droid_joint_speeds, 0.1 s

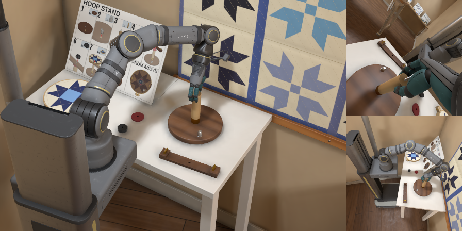R joints -3 62 -52 61 23 105 141, 439 -207 144, 0 1 -100, -100 6 0, 26, tips 12 19 105, 20 58 105, 5 57 105. Torso joints 541. Base. Camera -1040 -696 1425, 70 27 -66, 37 -93 1

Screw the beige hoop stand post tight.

[-0.42, -0.24, -0.02, 0.52, -0.54, -0.63, -0.92, 0.65, 0.000, 0.000, 0.000, 0.000, 0.000, 0.000, -0.001, 0.014, 0.001, 0.000, 0.000, 0.000, 0.00]
